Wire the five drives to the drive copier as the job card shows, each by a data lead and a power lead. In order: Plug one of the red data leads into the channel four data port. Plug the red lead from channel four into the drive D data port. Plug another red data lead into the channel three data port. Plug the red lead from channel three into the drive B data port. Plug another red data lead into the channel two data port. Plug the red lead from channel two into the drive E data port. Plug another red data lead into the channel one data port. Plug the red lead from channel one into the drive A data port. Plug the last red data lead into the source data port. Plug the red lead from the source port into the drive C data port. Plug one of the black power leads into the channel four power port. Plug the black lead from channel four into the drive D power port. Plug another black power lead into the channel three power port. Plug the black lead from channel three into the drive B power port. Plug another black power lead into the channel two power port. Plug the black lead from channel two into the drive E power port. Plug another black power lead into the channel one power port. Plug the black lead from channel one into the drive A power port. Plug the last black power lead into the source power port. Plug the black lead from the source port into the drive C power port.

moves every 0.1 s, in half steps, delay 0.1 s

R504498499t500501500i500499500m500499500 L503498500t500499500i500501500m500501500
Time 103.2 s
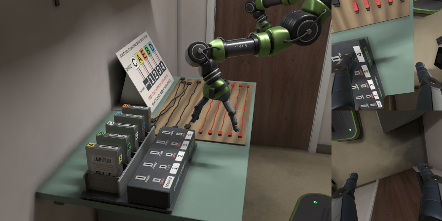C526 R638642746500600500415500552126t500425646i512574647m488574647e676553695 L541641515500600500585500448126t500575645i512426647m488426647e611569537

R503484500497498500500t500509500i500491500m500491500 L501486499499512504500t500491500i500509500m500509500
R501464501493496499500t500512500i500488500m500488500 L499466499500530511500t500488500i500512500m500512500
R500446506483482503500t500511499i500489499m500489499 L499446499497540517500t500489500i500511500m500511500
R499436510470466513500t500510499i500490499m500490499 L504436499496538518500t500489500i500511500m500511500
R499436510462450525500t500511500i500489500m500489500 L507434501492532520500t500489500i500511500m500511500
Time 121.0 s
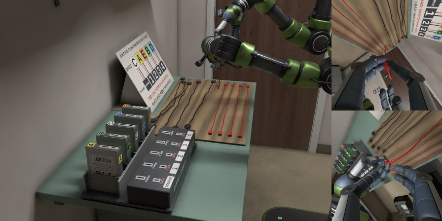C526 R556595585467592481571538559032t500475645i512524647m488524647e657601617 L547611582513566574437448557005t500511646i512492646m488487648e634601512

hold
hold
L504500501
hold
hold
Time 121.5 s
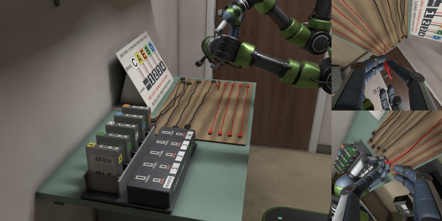C526 R556595585467592481571538559032t500475645i512524647m488524647e657601617 L547611582513566574436448557005t500511646i512492646m488487648e634601512

hold
hold
R496522496
R489542494
R486560492
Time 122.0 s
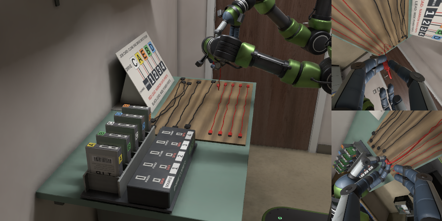C526 R555597585467592481571538559032t500475645i512524647m488524647e657601617 L547611582513566574437448557005t500511646i512492646m488487648e634601512

R484564493
R487556493
R490544496
R493528496
R497518497
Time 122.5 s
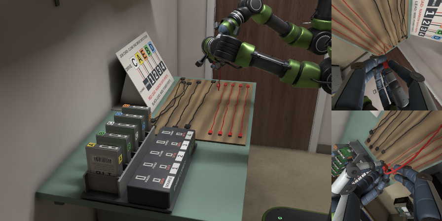C526 R552608584467592481571538559032t500475645i512524647m488524647e660601617 L547611582513566574436448557005t500511646i512492646m488487648e634601512

hold
hold
hold
hold
Rt500505500i500494500m500494500 Lt500499499m500501499
hold
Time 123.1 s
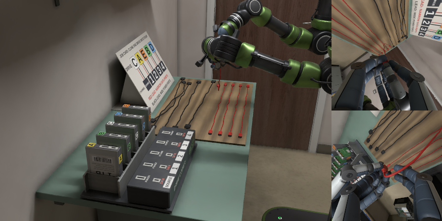C526 R552610583467592481571538559031t500475645i512524647m488524647e660601617 L547611582513566574436448557005t500511646i512492646m488487648e634601512

Rt500505500i500494500m500494500 Li500501501m500502499
Rt500505500i500494500m500494500 Lt500498499i500502500
Rt500505500i500494500m500494500 Lt500497499
Rt500505500i500494500m500494500 Lt500496500
Rt500505500i500494499m500494499
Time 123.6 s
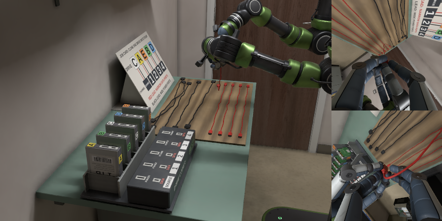C526 R552610583467592481571538559014t500483645i512514647m488515647e660601617 L547611582513566574436448557005t500511645i512493647m488486647e634601512

Rt500505500i500494499m500493499
Rt500505500i500494500m500493499 Lt500500499i500498500
Rt500505500m500492499 Lt500500498i500497500m500502499
Rt500501500i500495500m500491499 Lt500500498i500496500
Rt500500499i500500499m500491498 Lt500499498
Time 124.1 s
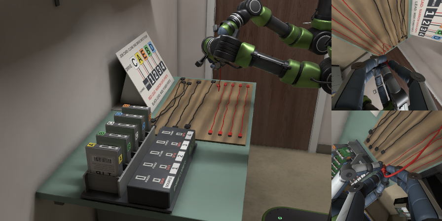C526 R552610583467592481571538559005t500488646i512508647m488513648e660601617 L547611582513566574437448557006t500512645i512492646m488486647e634601512

Rm500490498 Lt500497499i500498501
R500500500m500489498 Lt500496500i500500501
hold
Rm500493497
Rt500506498i500497499m500490495
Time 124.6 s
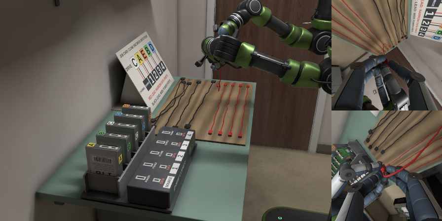C526 R552610583467593481571537560006t500486646i512508646m488511650e660601617 L547611581513566574437448557007t500511646i512490647m488486647e634601512

Rt500510496i500494498m500488494
Rt500511495i500493497m500486494 Lt500499500i500504499
Rt500509496 Lt500498499i500506498
Li500506498
Lt500497498i500505498
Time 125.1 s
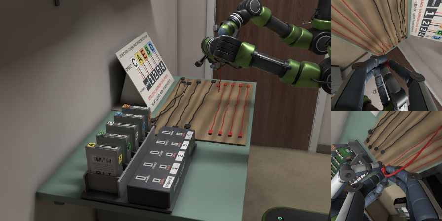C526 R552610583467593481571537560002t500489645i512507646m488510648e660601617 L547611581513566574437448557005t500512646i512494646m488487647e634601512

Lt500496498i500499500m500501500
Lt500495499i500497501
Li500493502
Rt500508497 Lt500496500i500495502
L504498499t500499499i500501500m500501500
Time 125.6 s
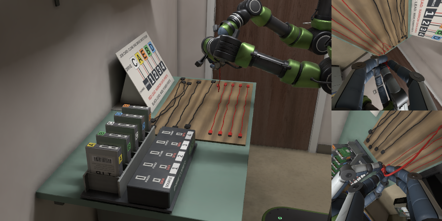C526 R552610583467593481571537559002t500489645i512507646m488511648e660601617 L547611582513566574437448557005t500510646i512491647m488486647e634601512

Ri500493497 L503498494t500501499i500503499m500499500
L500500486t500503499i500502498m500498499
L494500477t500504500i500499499m500496500
L491502472t500504500i500496500m500494500
Rm500491496 L490500468t500511500i500484501m500486500
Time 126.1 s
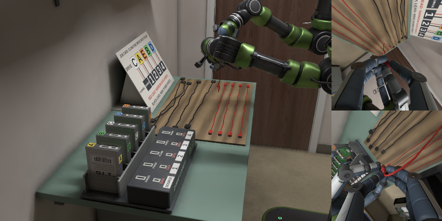C526 R552610583467592481571538559000t500489645i512506646m488505646e660601617 L546611579513566574436448557009t500514645i512493645m488485647e634601512

Rt500504499i500495498m500497499 L488502469t500519500i500477501m500477499
Rt500501500i500496499m500501501 L487502468t500524500i500472501m500476499
L488502469t500520500i500477500
Ri500495498 L490502470i500486500m500493500
Rt500503499 L493502479t500505500
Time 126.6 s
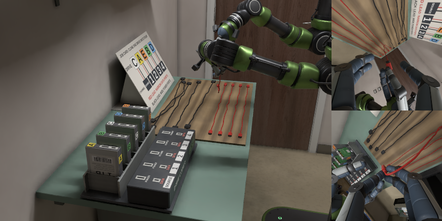C526 R552610583467592481571538559000t500489645i512508647m488501645e660601617 L543612573513565575436448557064t500541646i512462647m488458646e632601512

hold
hold
hold
hold
R497500503514500488500t500507497i500491496m500496498 L504482470486506514500t500492500i500508500m500509500
R493500504527502478500t500513494i500486494m500491496 L503466439474512530500t500488500i500512500m500512500
